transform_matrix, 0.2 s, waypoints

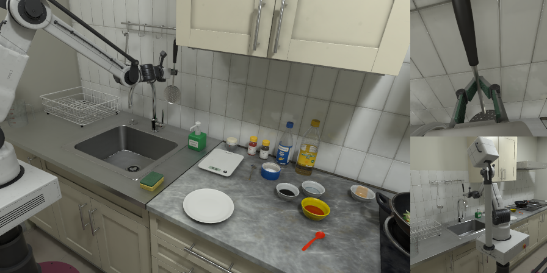R 889 -230 1243, 99 0 -14, 0 -100 -1, 0. Base. Camera -351 -1033 1571, 81 39 -44, 46 -89 6
matrix: 0.139 0.002 0.990 0.889 -0.006 -1.000 0.003 -0.230 0.990 -0.006 -0.139 1.243; gripper: 0.000
base: 0.000 0.000 0.000

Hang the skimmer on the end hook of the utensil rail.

matrix: 0.131 0.004 0.991 0.890 -0.008 -1.000 0.005 -0.229 0.991 -0.008 -0.131 1.244
